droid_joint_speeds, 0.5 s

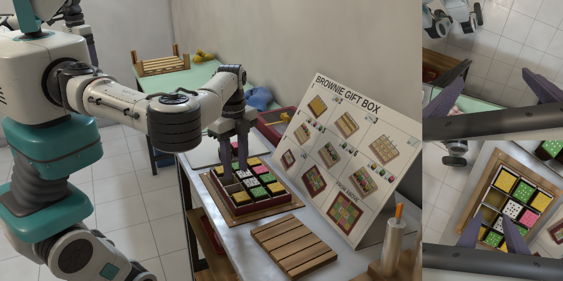R joints 85 94 -89 121 -92 86 -55, 323 -433 80, 0 0 -100, 99 -13 0, 43. L joints 104 70 -76 125 -70 108 -120, 330 290 237, 0 0 -100, 0 100 0, 128. Torso joints 335. Base. Camera -307 -999 620, 62 64 -47, 69 -72 -8

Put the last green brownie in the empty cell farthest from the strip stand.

[-0.02, -0.38, 0.00, -0.09, -0.03, -0.01, -0.43, 0.64, -0.01, 0.01, -0.01, 0.01, -0.01, -0.01, 0.00, 0.00, 0.006, 0.000, 0.000, 0.000]
